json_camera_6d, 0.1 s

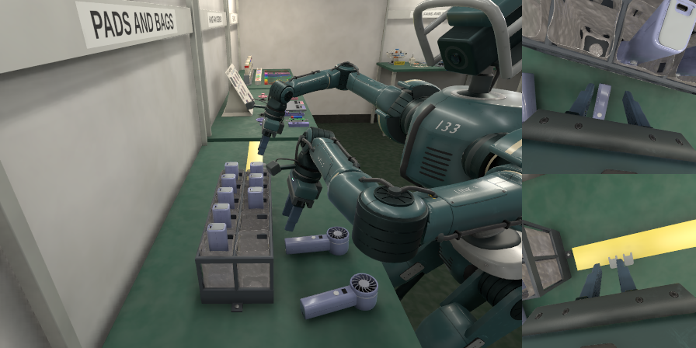R 1 -85 1086, -31 85 43, 1 -45 89, 28. L 69 111 774, -27 86 43, -3 -45 89, 52. Base. Camera 1351, -2 -89 -45
{"right": {"position": [0.001, -0.085, 1.086], "rotation": [-0.951, -0.281, -0.130, 0.010, -0.447, 0.894], "gripper": 0.028}, "left": {"position": [0.069, 0.111, 0.774], "rotation": [-0.961, -0.230, -0.152, -0.033, -0.452, 0.891], "gripper": 0.052}, "base": [0.000, 0.000, 0.000]}

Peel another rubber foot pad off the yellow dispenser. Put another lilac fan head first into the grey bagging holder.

{"right": {"position": [0.004, -0.075, 1.125], "rotation": [-0.948, -0.289, -0.134, 0.010, -0.448, 0.894], "gripper": 0.028}, "left": {"position": [0.075, 0.118, 0.774], "rotation": [-0.991, -0.093, -0.093, -0.042, -0.447, 0.893], "gripper": 0.052}, "base": [0.000, 0.000, 0.000]}
